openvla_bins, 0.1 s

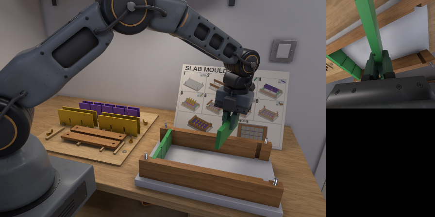R 202 44 669, -4 91 41, 83 26 -49, 12. Base. Camera 463, 1 -92 -39

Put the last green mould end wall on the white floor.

141 135 117 128 117 122 1 128 128 128
